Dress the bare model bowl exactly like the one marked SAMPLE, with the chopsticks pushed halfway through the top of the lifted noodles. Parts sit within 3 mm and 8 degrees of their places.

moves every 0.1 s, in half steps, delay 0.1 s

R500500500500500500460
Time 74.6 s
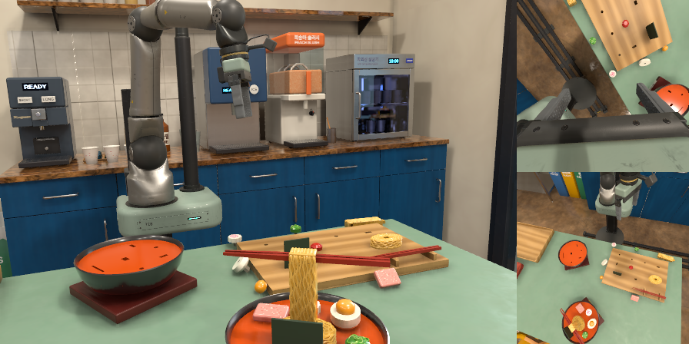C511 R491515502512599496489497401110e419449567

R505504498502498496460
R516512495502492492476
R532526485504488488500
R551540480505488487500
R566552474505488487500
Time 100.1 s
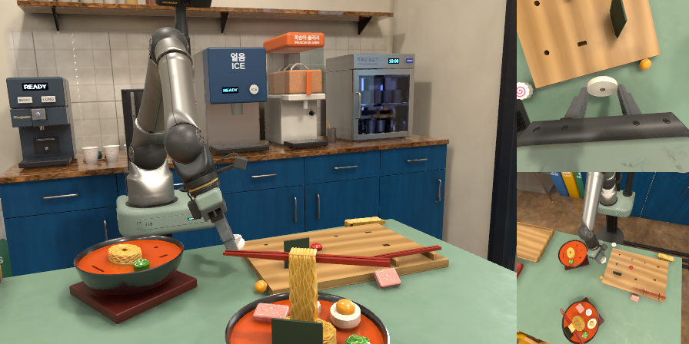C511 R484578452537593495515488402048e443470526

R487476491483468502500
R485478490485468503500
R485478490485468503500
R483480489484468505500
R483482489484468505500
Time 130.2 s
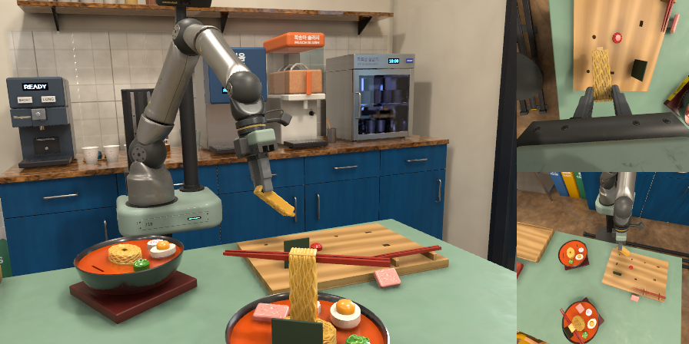C511 R499554475514597480549476416029e452460560

R410468435487492525500
R408468434487492525500
R407470436486492527500
R407472436485494528500e510508489
R410472435487492529500e514510487
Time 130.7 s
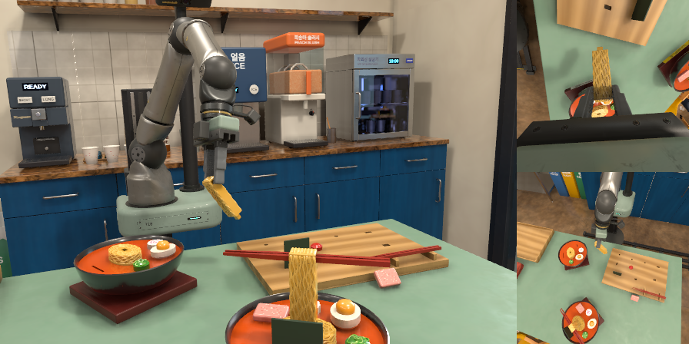C511 R473545457492594467561479423029e450459557

R410474435486492531500e514512482
R407476436486492531500e517514480
R414480439487492534500e522518480
R426488448488492532500e526520480
R439498457489494530500e531522484
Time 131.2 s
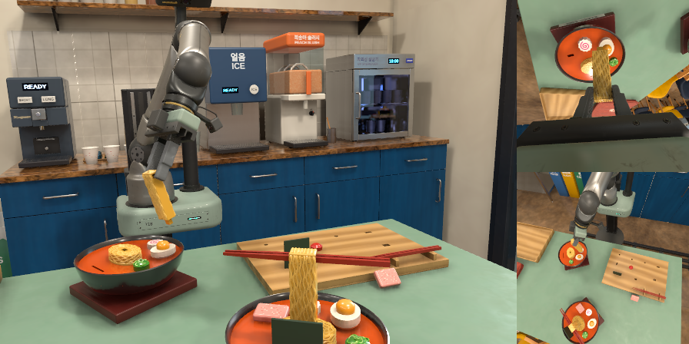C511 R450538441471585456570488430029e454463552

R459506471491496527500
R474514482492496520500
R485522490495496513500
R494526495
R498520499
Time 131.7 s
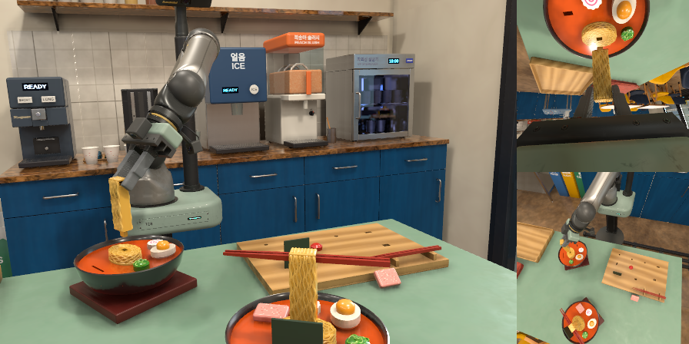C511 R437540432454571447575500434029e462469548

hold
hold
hold
hold
R504504500498500499500
R504508500
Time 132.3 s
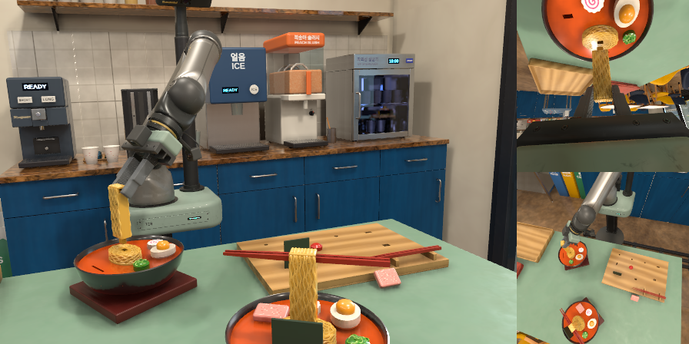C511 R436543432454571447575501434029e463470548

R504510502498502499500
R499510502
R500510500500500500500
R500510500
R500510500
